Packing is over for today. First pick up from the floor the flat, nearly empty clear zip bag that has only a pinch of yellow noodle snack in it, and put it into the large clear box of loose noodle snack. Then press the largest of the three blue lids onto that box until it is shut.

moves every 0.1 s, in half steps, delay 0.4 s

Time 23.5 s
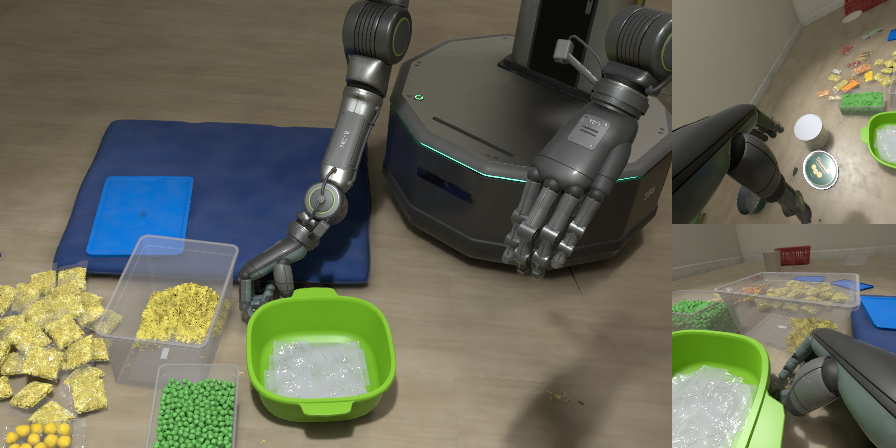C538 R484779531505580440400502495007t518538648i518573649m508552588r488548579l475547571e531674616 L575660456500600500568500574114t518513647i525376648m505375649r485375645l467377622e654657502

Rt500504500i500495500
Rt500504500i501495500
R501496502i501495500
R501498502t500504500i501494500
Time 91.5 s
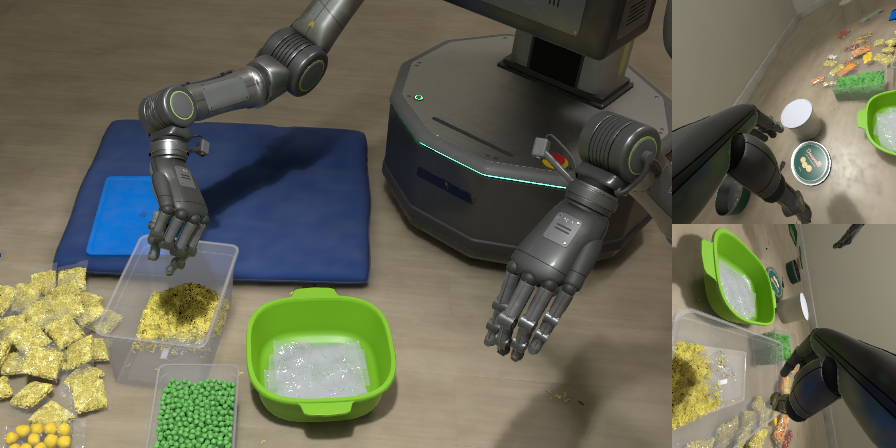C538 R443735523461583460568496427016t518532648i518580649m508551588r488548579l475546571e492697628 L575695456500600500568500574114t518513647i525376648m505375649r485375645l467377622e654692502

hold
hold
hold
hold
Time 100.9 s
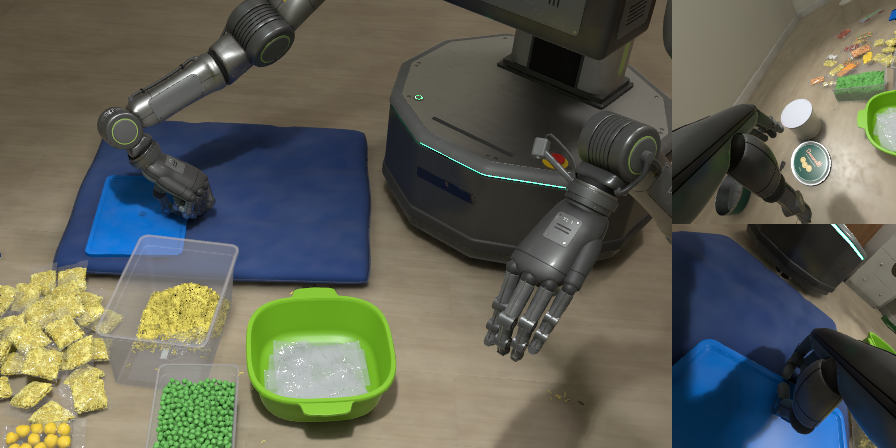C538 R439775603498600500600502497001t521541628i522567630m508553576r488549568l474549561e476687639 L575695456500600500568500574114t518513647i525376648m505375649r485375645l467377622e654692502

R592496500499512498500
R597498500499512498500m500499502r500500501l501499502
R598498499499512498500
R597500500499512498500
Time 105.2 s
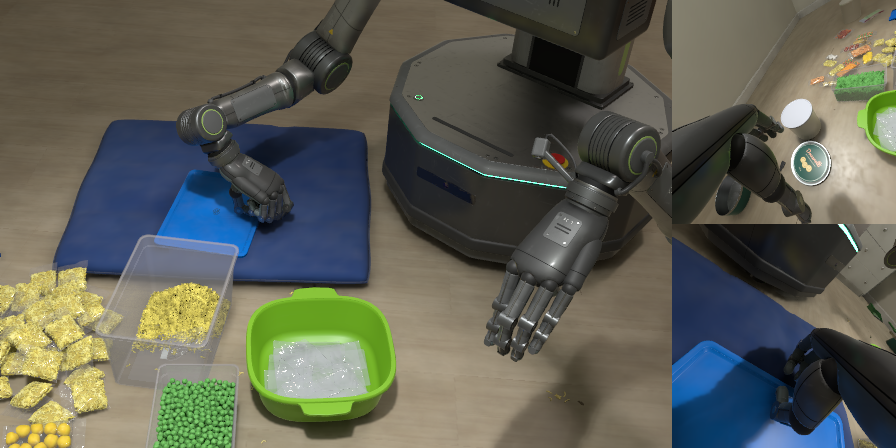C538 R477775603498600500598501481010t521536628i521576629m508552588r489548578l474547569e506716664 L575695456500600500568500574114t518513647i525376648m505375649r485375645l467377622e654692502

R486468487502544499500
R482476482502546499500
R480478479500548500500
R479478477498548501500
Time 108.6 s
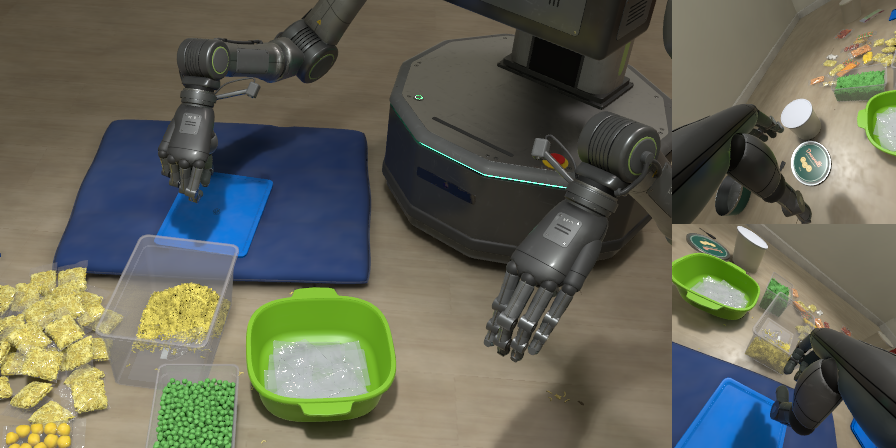C538 R451741578500600502481502402010t521536628i521576629m508552588r489548579l474546571e498712668 L575695456500600500568500574114t518513647i525376648m505375649r485375645l467377622e654692502

R500554500e502556499 L500554500e498558501
R500552500e500556500 L501552502e498556501
R500552500e500556500 L501554502e498558501
R500552500e500556500 L501552502e497556499
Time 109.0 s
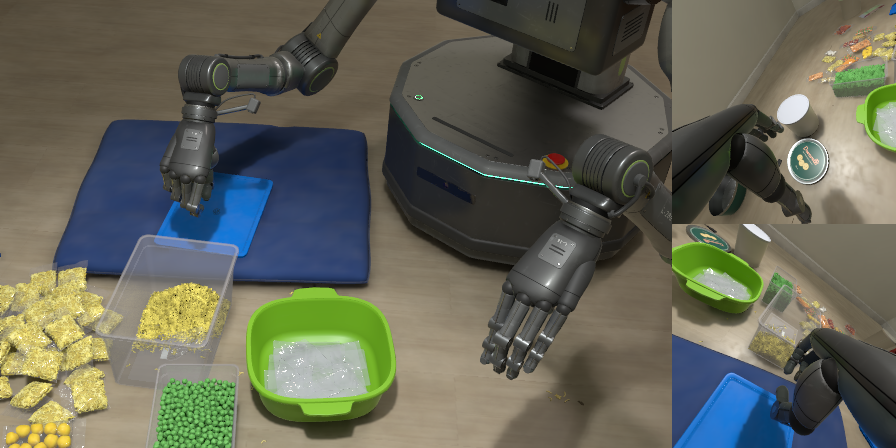C538 R451751578501600502481502402010t521536628i521576629m508552588r489548579l474546571e499721668 L575705456500600500568500574114t518513647i525376648m505375649r485375645l467377622e654701503

R500542500e496554500 L500542500e497550495
R500526500e496538500 L500526500e496534493
hold
hold
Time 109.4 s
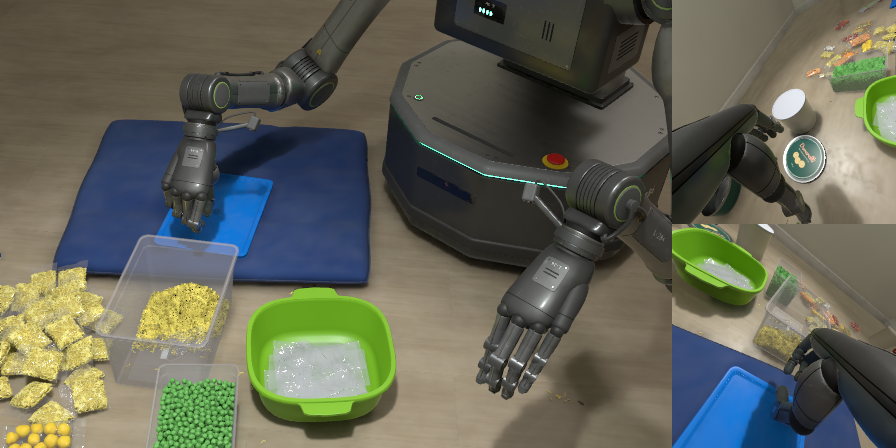C538 R451760578500600502481502402010t521536628i521576629m508552588r489548579l474546571e499730668 L575714456500600500568500574114t518513647i525376648m505375649r485375645l467377622e654710503

hold
hold
R495510496500502500500
R490520494500504500500
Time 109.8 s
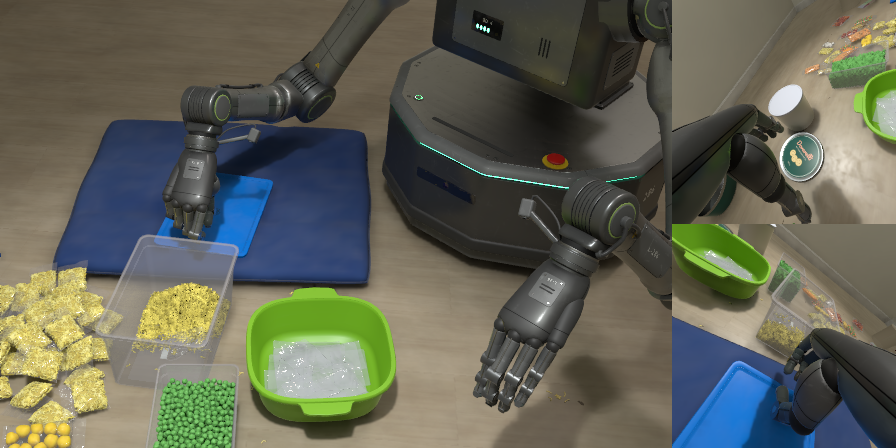C538 R451765578500600502481502402010t521536628i521576629m508552588r489548579l474546571e498737668 L575720456500600500568500574114t518513647i525376648m505375649r485375645l467377622e654717502

R486530491500506500500
R486534491498506501500
R490532494
R496526497
R499516498
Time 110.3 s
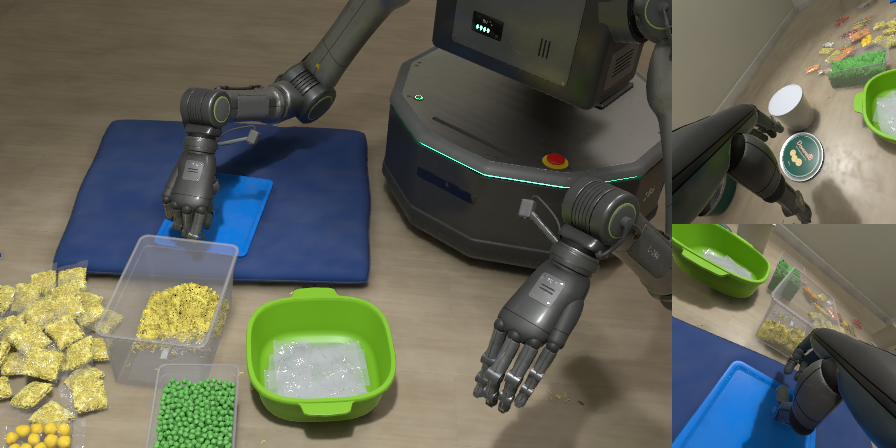C538 R451767577500600502480502402010t521536628i521576629m508552588r489548579l474546571e498737668 L575720456500600500568500574114t518513647i525376648m505375649r485375645l467377622e654717502

R500508500
hold
hold
hold
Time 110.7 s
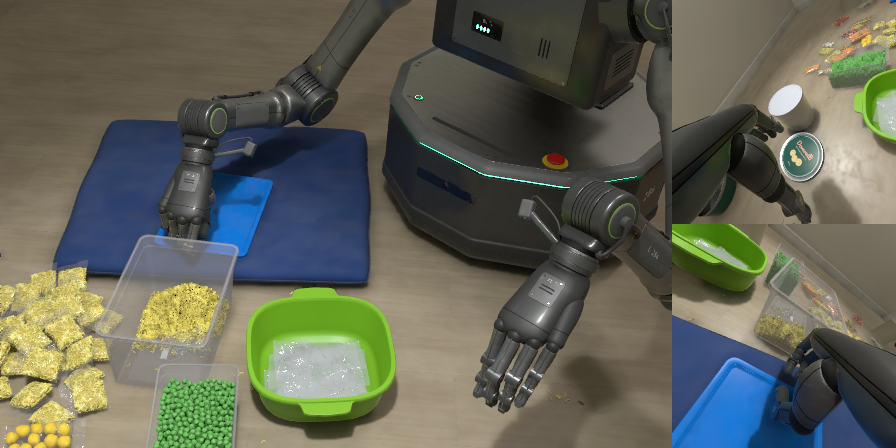C538 R449772576500600502478502403010t521536628i521576629m508552588r489548579l474546571e499738667 L575720456500600500568500574114t518513647i525376648m505375649r485375645l467377622e654717502

hold
R500500500
R500502500
R500504500
R500504500
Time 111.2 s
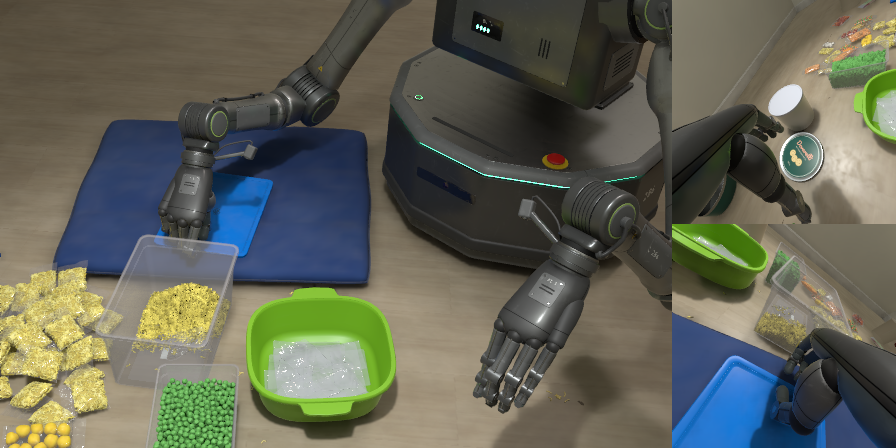C538 R449773576500600501477501403010t521536628i521576629m508552588r489548579l474546571e500738667 L575720456500600500568500574114t518513647i525376648m505375649r485375645l467377622e654717502

R500504500
R500504500
R500504500
R500504500
R500504500
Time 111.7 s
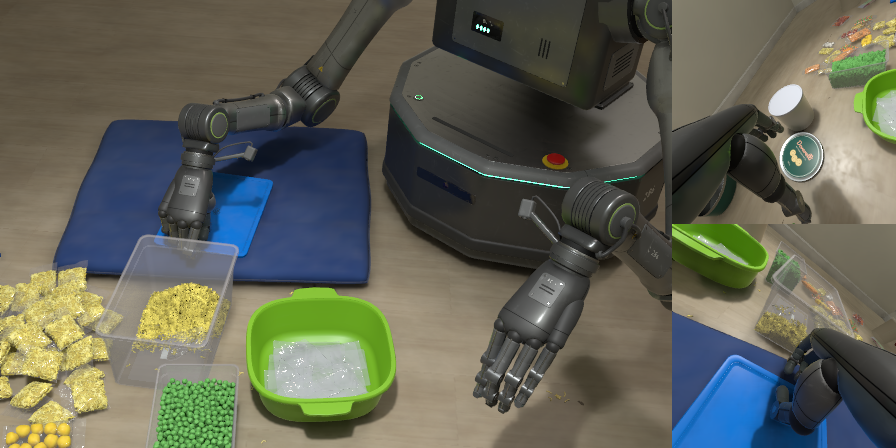C538 R449774576500600501477501403010t521536628i521576629m508552588r489548579l474546571e500738667 L575720456500600500568500574114t518513647i525376648m505375649r485375645l467377622e654717502

R500504500
R500504500
R500504500
R500506500
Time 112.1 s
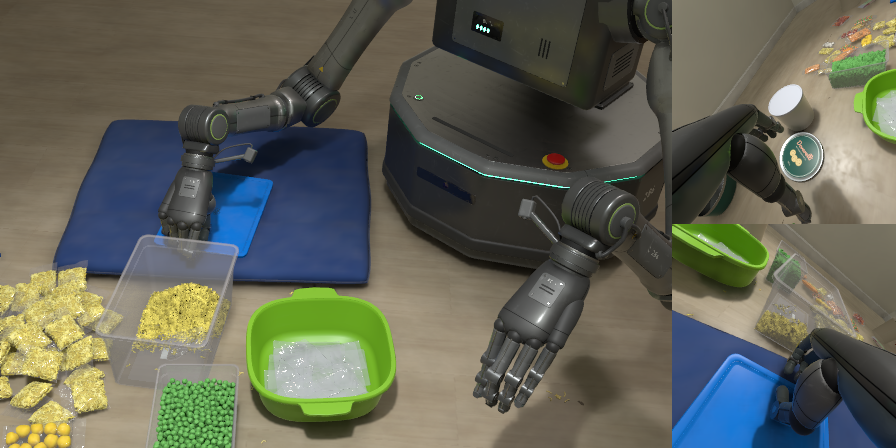C538 R449775576500600501477501403010t521536628i521576629m508552588r489548579l474546571e500738667 L575720456500600500568500574114t518513647i525376648m505375649r485375645l467377622e654717502

R500508500
R500498500
hold
hold
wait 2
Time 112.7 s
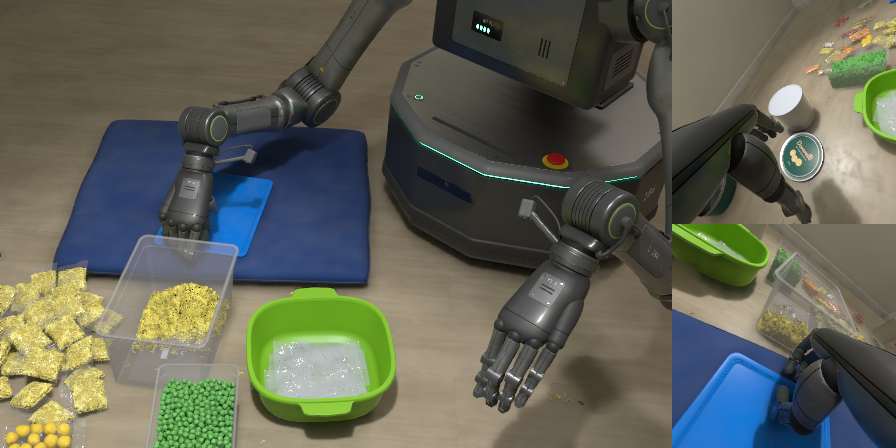C538 R449776576500600501477501403010t521536627i521576629m508552588r489548579l474546571e501738666 L575720456500600500568500574114t518513647i525376648m505375649r485375645l467377622e654717502

hold
Rt500502500i500498500
Rt500504500i500496500
Ri500496500
Rt500503500i500495500
Ri501495500
Ri501495500
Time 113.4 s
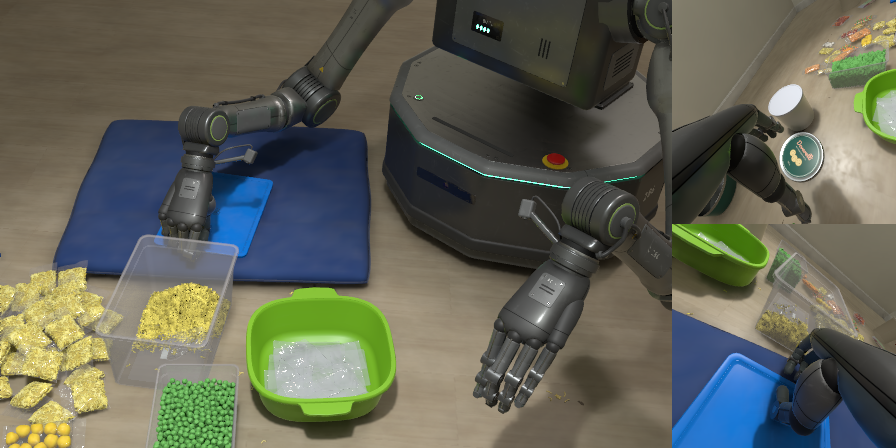C538 R449775576500600501477501403010t521536628i521576629m508552588r489548579l474546571e501738666 L575720456500600500568500574114t518513647i525376648m505375649r485375645l467377622e654717502

Rt500503500i501495500
Rt500503500i499500500
Rt500500499i500499499
R501500502t500502499i500497498m500500498r500500498l500501498
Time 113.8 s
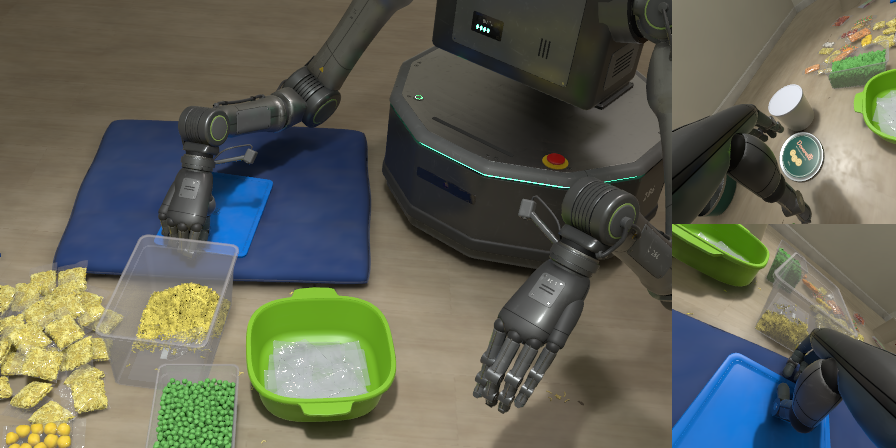C538 R449775576500600501477501403003t521540628i522570630m508552588r489548579l474546571e501738666 L575720456500600500568500574114t518513647i525376648m505375649r485375645l467377622e654717502

Rt501502499i501496498m500500496r500500496l501500497
Rt501504499i501495498l501501497
Ri501495498m500500496r500500496l501501497
Rm500500496r500500497l501501497
Rm500500496r500500497l500501497
Rm500500496r500500497l500500497
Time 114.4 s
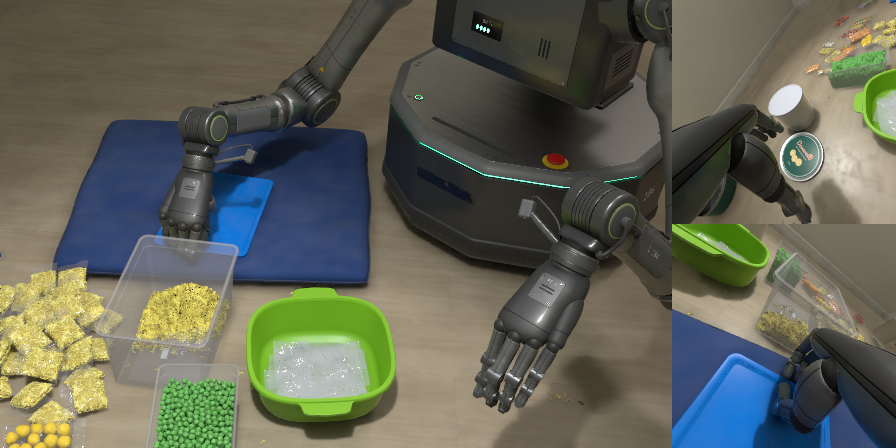C538 R449775576500600501477501403001t521541628i522568630m508552586r489548576l475547569e501738667 L575720456500600500568500574114t518513647i525376648m505375649r485375645l467377622e654717502

Rm500500496r499501497l500500497
Rm500500497r499501497l500501497
Rm500501497
Rr500501498
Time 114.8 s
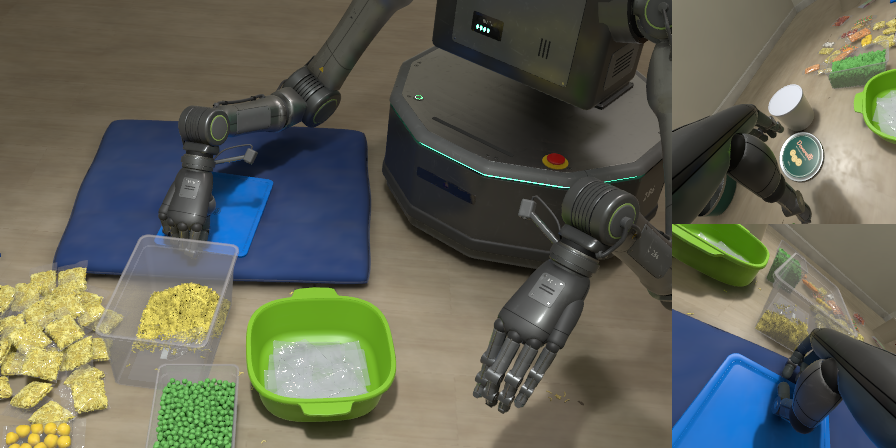C538 R449775576500600501477501403001t521541628i522568630m508552581r489548572l475548565e501738667 L575720456500600500568500574114t518513647i525376648m505375649r485375645l467377622e654717502

R502488499496500500500
R504474500489500501500
R508454498481498503500t500504498i501494497r500502499l500501499
R510436497473496505500
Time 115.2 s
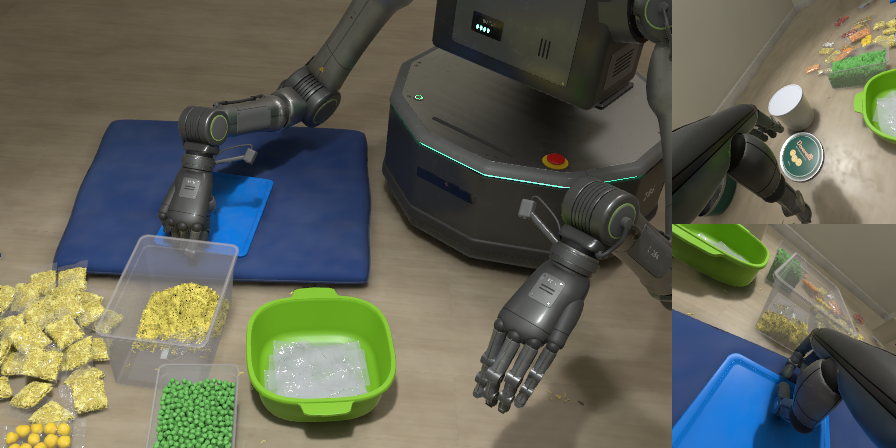C538 R449775576500600501477501403001t521541628i522568630m508552576r488548569l474549562e501738667 L575720456500600500568500574114t518513647i525376648m505375649r485375645l467377622e654717502

R511428495469496505500
R512424492464496505500
R507424483464496505500
R503428471466498504500
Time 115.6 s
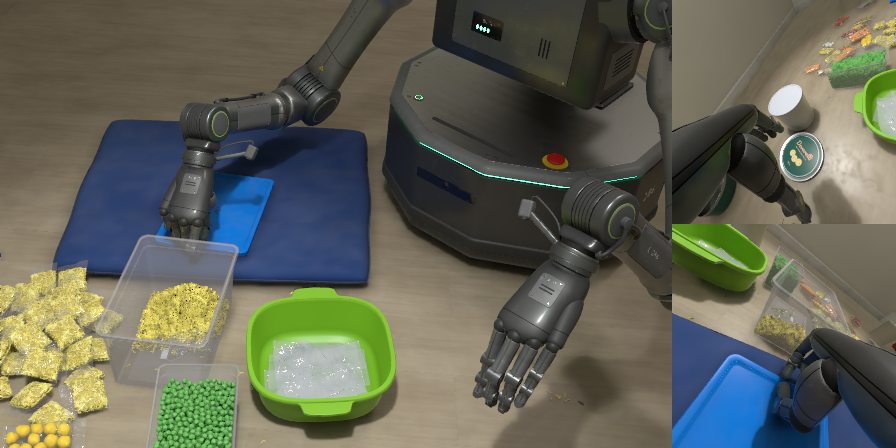C538 R449772576500600497478497403000t521542628i522567630m508553575r488550567l474549561e501739669 L575720456500600500568500574114t518513647i525376648m505375649r485375645l467377622e654717502

R498428461466500504500t500504499i501496498m500500501r499500501l501499501
R494430454466500504500
R493436447469500505500m500500502r500500502l501499502
R491444439474500502500
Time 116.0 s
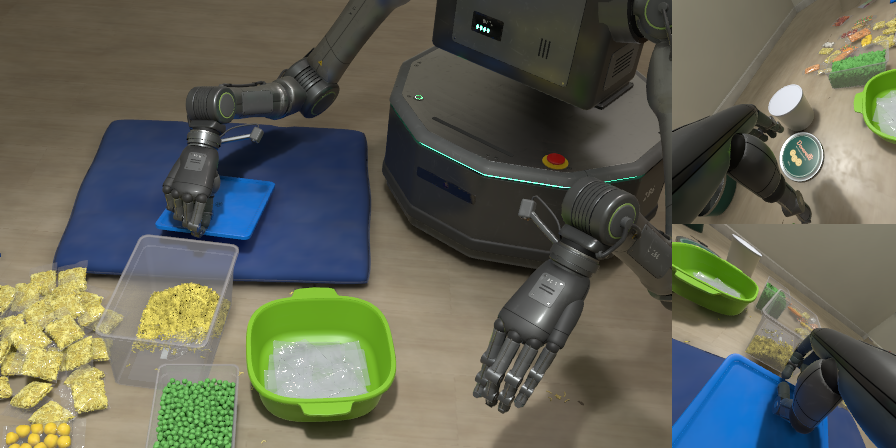C538 R451761574497598479480479404001t521541628i522567630m508553575r488551567l474550560e500738676 L575720456500600500568500574114t518513647i525376648m505375649r485375645l467377622e654717502

R490454433479500502500
R490458429481500503500
R490462424484500504500
R489466422486500503500
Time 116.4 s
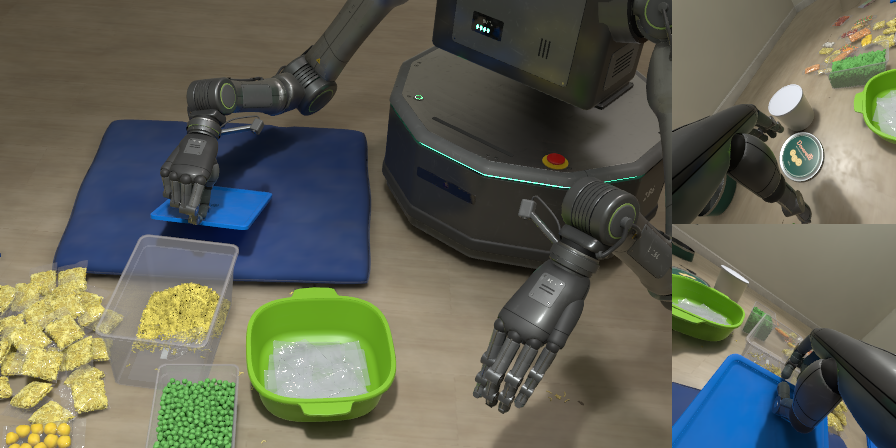C538 R450751567495593464481464409000t521542628i522567630m508553576r488551568l474549561e498737677 L575720456500600500568500574114t518513647i525376648m505375649r485375645l467377622e654717502

R488470421486500503500
R489474422488500502500
R491482430496500500500
R492490441508500498500
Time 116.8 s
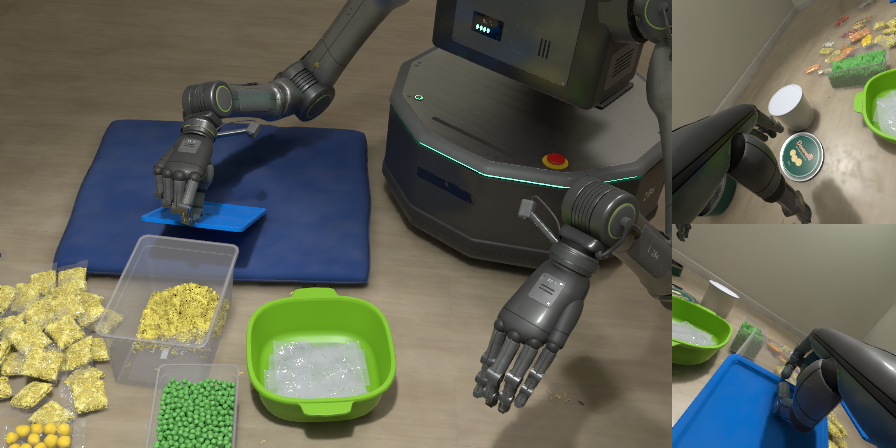C538 R449743554494588452482452414000t521542628i522567630m508553577r488551569l475549562e497737668 L575720456500600500568500574114t518513647i525376648m505375649r485375645l467377622e654717502

R495500455521502498500
R496508466529502496500
R497514472534500496500
R496516475536500495500
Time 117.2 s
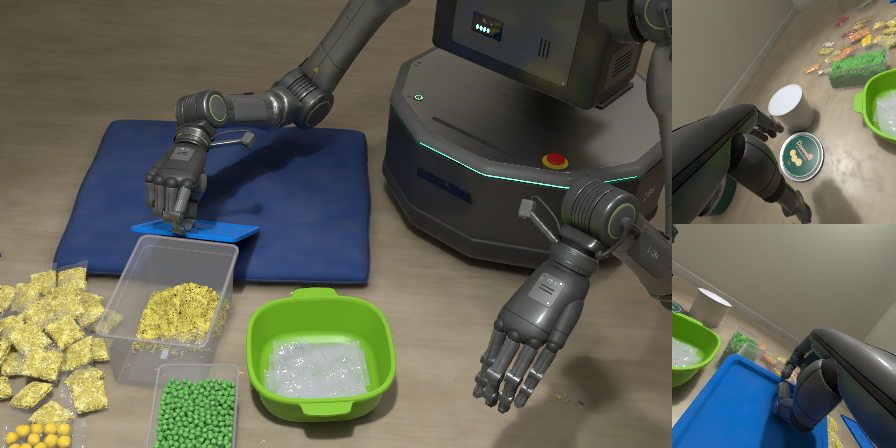C538 R447738542494584447483446417000t521542628i522567630m508553577r488551569l475549562e497735657 L575720456500600500568500574114t518513647i525376648m505375649r485375645l467377622e654717502

R496518475536500495500
R497518472536500495500
R496518462532500497500
R492514450529500496500
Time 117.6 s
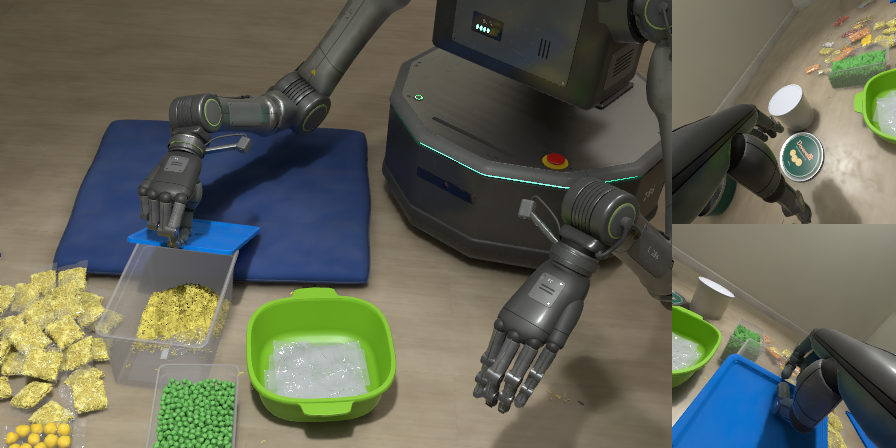C538 R446740535495591458481458411000t521542628i522567630m508553577r488551569l475549562e495731646 L575720456500600500568500574114t518513647i525376648m505375649r485375645l467377622e654717502

R491510435523500497500
R490506424517500498500
R491502426511500499500
R492500432507500501500
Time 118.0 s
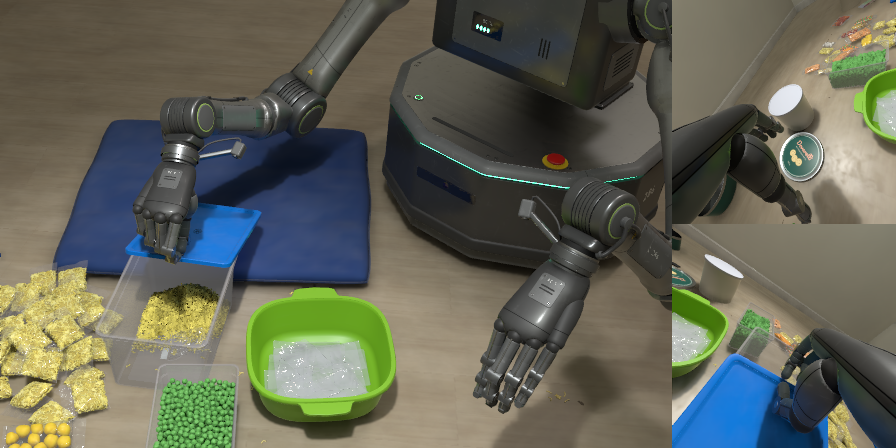C538 R446743532497597475481475405000t521542628i522567630m508553577r488551569l475549562e493726635 L575720456500600500568500574114t518513647i525376648m505375649r485375645l467377622e654717502

R493500447505500502500
R495498460
R496498475
R498498488500500500500
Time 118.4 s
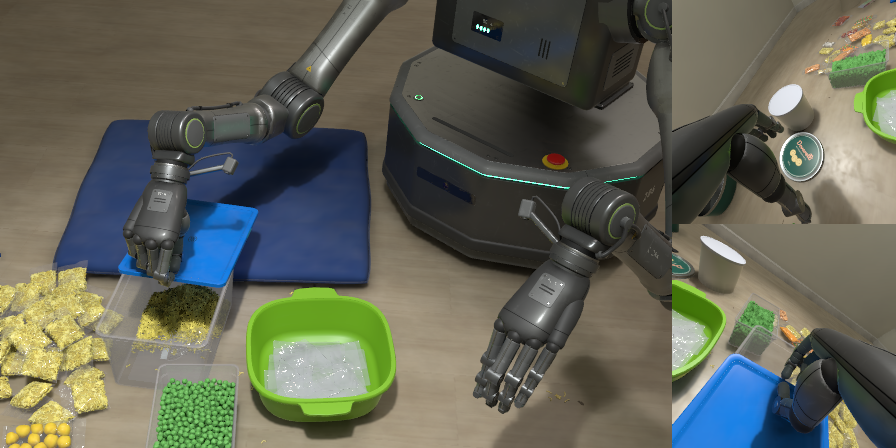C538 R444746521499599488480488403000t521542628i522567630m508553577r488551569l475549562e491717621 L575720456500600500568500574114t518513647i525376648m505375649r485375645l467377622e654717502

R500498496
hold
hold
hold
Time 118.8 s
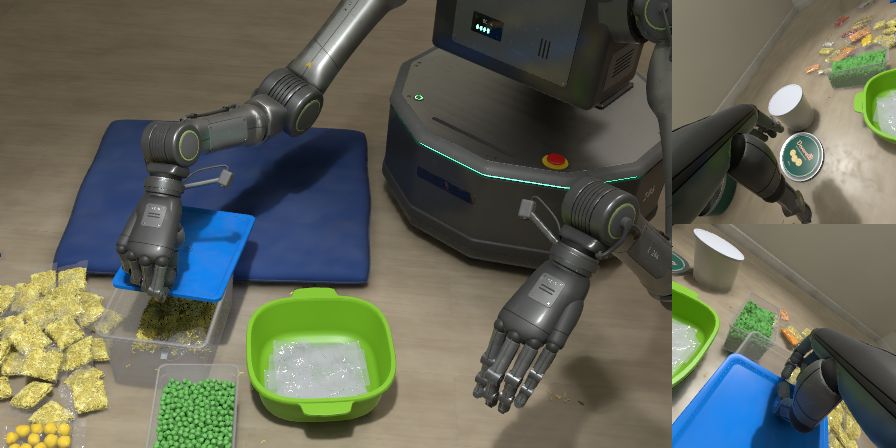C538 R444746514499600491481491402000t521542628i522567630m508553577r488551569l475549562e491711613 L575720456500600500568500574114t518513647i525376648m505375649r485375645l467377622e654717502

R497498490501500502500
R498500479503500505500
R496502462505500509500
R495504451506500512500
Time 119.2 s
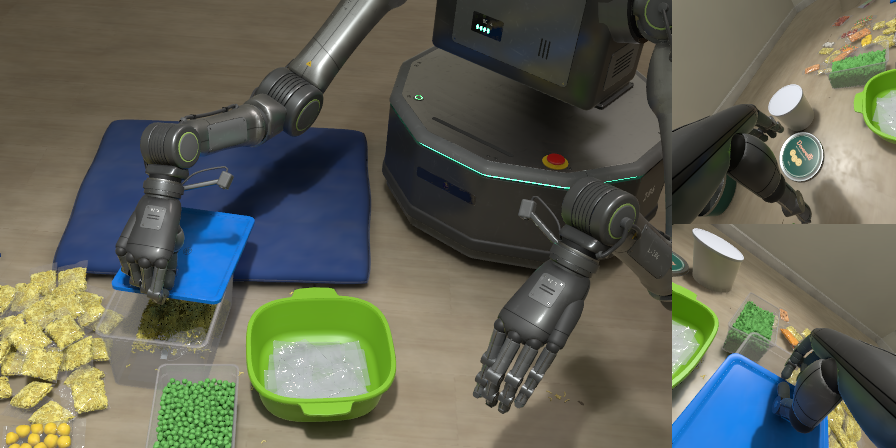C538 R444746513499600491481491402000t521542628i522567630m508553577r488551569l475549562e491710613 L575720456500600500568500574114t518513647i525376648m505375649r485375645l467377622e654717502

R493504443506500515500
R493504438506498517500
R493504438506498517500
R493504438506498517500
